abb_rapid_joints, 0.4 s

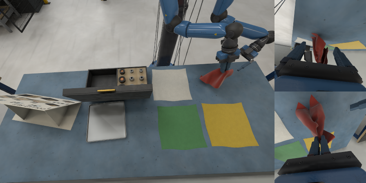R joints -45 20 93 -5 -90 43, 486 161 176, 33 22 -92, -4 98 22, 10. L joints 46 -2 95 51 -109 -101, 393 305 98, 33 -72 -62, 91 41 0, 94. Torso joints 802. Base. Camera 896 -363 788, -46 0 -89, 8 100 -4
T_ROB_R: MoveAbsJ [-44.7,20.3,93.1,-4.6,-90.3,43.5], vmax, fine, tool0;
T_ROB_R: g_MoveTo 9.7;
T_ROB_L: MoveAbsJ [46.1,-1.7,95.4,50.9,-109.1,-101.0], vmax, fine, tool0;
T_ROB_L: g_MoveTo 94.0;
Set_torso [802.0];
Set_base [0.0,0.0,0.0];

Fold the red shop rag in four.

T_ROB_R: MoveAbsJ [-41.8,24.7,80.1,-4.4,-83.3,41.4], vmax, fine, tool0;
T_ROB_R: g_MoveTo 5.5;
T_ROB_L: MoveAbsJ [46.0,-1.6,95.3,50.9,-109.1,-101.0], vmax, fine, tool0;
Set_base [0.1,0.0,0.0];
